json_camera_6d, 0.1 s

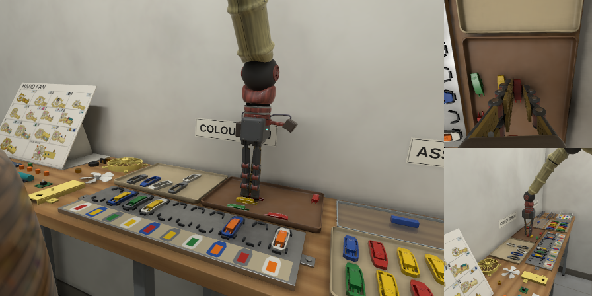R 75 100 634, -4 97 22, 37 -19 91, 19. Base. Camera 267, 4 -97 -22
{"arm": {"position": [0.075, 0.100, 0.634], "rotation": [-0.929, -0.118, 0.352, 0.369, -0.188, 0.910], "gripper": 0.019}, "base": [0.000, 0.000, 0.000]}

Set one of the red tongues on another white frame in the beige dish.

{"arm": {"position": [0.076, 0.104, 0.635], "rotation": [-0.929, -0.118, 0.352, 0.369, -0.189, 0.910], "gripper": 0.019}, "base": [0.000, 0.000, 0.000]}
